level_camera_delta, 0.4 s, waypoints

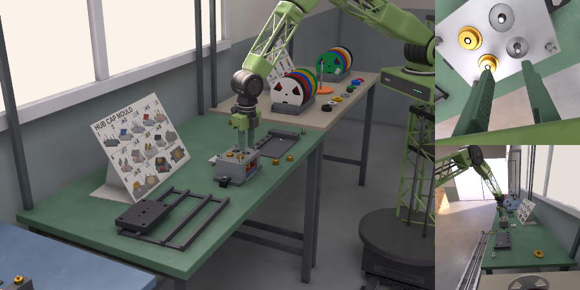R 95 678 1660, 0 100 0, 70 0 72, 37. Base. Camera 788, -1 37 93, 100 2 0

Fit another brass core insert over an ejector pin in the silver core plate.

R620512591500500500501 B500500500
